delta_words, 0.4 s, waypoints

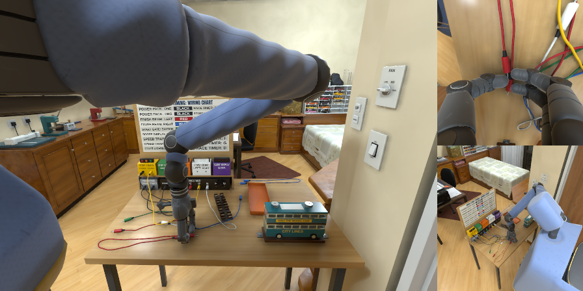R -128 550 608, 7 100 -1, 1 0 100, 4, tips 0 -14 159, 15 11 160, -15 13 160. Base. Camera 556, -1 31 95, 100 2 0

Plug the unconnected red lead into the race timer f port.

R up 11 away 1 close 4t500507496i500496498m500494497 B500500500
